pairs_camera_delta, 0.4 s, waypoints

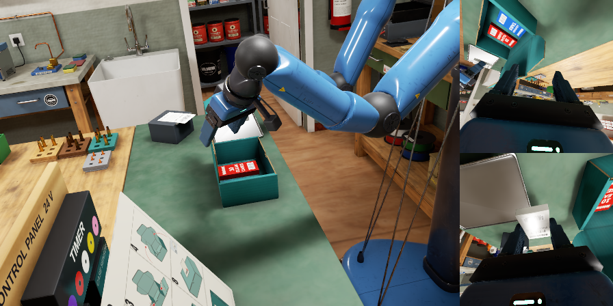R 18 -126 1283, -32 86 40, 12 45 -88, 51. L -21 -45 863, -30 53 79, -75 38 -54, 70. Base. Camera 1493, -11 -88 -46

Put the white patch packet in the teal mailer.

R: position x=+0 y=+64 z=-133 rotation rx=-0.5 ry=-0.7 rz=-0.1 grip=-2 | base forward=+0 left=+0 turn_left=+0.0
